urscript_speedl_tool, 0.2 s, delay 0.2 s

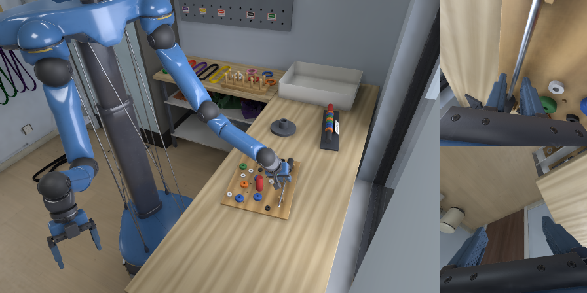R -459 762 473, 11 93 -36, 78 15 61, 94. L 232 962 937, 45 85 29, -88 36 32, 26. Base. Camera 1003, -4 63 78, 100 6 0

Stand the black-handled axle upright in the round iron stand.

speedl(in_tool([0.000, 0.000, 0.000, 0.00, 0.00, 0.00]), a=5) # right
rq_move(0) # right
speedl(in_tool([0.000, 0.000, 0.000, 0.00, 0.00, 0.00]), a=5) # left
rq_move(255) # left
set_base([0.000, 0.000, 0.00])
